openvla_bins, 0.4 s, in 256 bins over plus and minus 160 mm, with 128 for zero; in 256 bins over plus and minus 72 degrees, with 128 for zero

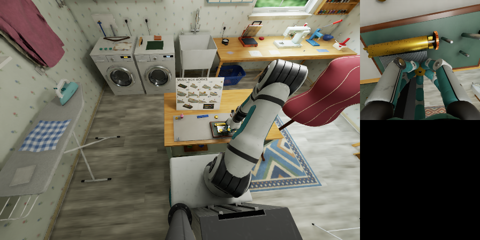R 402 77 985, -1 53 85, 51 73 -46, 20, tips 0 -17 145, 16 -4 146, 11 14 146, -11 14 146, -17 -6 146. Base. Camera 941, 1 -54 -84

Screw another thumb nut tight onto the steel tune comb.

128 128 128 128 157 173 7 128 128 128 129 130 128 127 129 128 128 128 128 128 127 128 128 128 128
